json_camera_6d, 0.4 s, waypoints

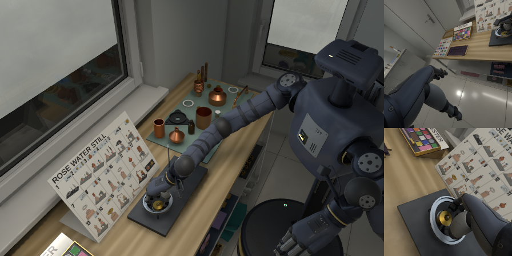R -130 292 1230, 0 76 65, -100 2 -2, 22, tips 15 21 125, 16 72 125, 6 45 63, -10 43 56, -22 42 51. L 269 303 818, -1 74 67, 94 -21 26, 96, tips 15 12 123, 21 -106 124, 4 -106 125, -13 -107 122, -28 -104 102. Base. Camera 1077, 2 -75 -66
{"right": {"position": [-0.130, 0.292, 1.230], "rotation": [0.029, 0.646, -0.763, -1.000, 0.017, -0.024], "gripper": 0.022, "thumb": [0.015, 0.021, 0.125], "index": [0.016, 0.072, 0.125], "middle": [0.006, 0.045, 0.063], "ring": [-0.010, 0.043, 0.056], "little": [-0.022, 0.042, 0.051]}, "left": {"position": [0.269, 0.303, 0.818], "rotation": [-0.334, -0.632, 0.699, 0.943, -0.213, 0.258], "gripper": 0.096, "thumb": [0.015, 0.012, 0.123], "index": [0.021, -0.106, 0.124], "middle": [0.004, -0.106, 0.125], "ring": [-0.013, -0.107, 0.122], "little": [-0.028, -0.104, 0.102]}, "base": [0.000, 0.000, 0.000]}

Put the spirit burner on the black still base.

{"right": {"position": [-0.130, 0.294, 1.232], "rotation": [0.030, 0.647, -0.762, -1.000, 0.021, -0.021], "gripper": 0.032, "thumb": [0.013, 0.015, 0.124], "index": [0.017, 0.079, 0.125], "middle": [0.006, 0.045, 0.062], "ring": [-0.011, 0.042, 0.056], "little": [-0.021, 0.041, 0.052]}, "left": {"position": [0.269, 0.303, 0.818], "rotation": [-0.334, -0.632, 0.699, 0.943, -0.213, 0.257], "gripper": 0.096, "thumb": [0.015, 0.012, 0.123], "index": [0.021, -0.106, 0.124], "middle": [0.004, -0.106, 0.125], "ring": [-0.013, -0.107, 0.122], "little": [-0.028, -0.104, 0.102]}, "base": [0.000, 0.000, 0.000]}
